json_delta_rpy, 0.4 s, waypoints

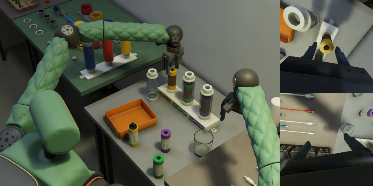R 592 -453 233, 0 0 -100, 0 100 0, 110. L 920 34 82, -1 0 -100, 99 -17 -1, 60. Camera -467 -785 1292, 61 45 -65, 58 -81 -2

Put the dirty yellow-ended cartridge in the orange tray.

{"right": {"position": {"x": -0.7, "y": -0.4, "z": 0.2}, "rotation": {"roll": 0.1, "pitch": 0.0, "yaw": 0.0}}, "left": {"position": {"x": 0.2, "y": -0.4, "z": -10.4}, "rotation": {"roll": 0.0, "pitch": -0.3, "yaw": 0.0}}}
